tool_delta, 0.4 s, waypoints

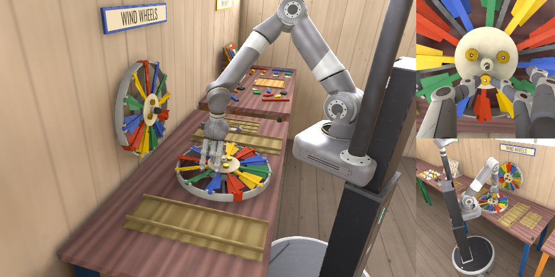R 46 638 1075, -1 100 -2, -27 -2 -96, 18, tips 0 -22 175, 30 95 176, 0 19 177, -30 96 176. Base. Camera 1520, 1 46 89, 100 -2 0

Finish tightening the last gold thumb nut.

R502501501500500516485t500527487i500500500m500459476r500498501 B500500500
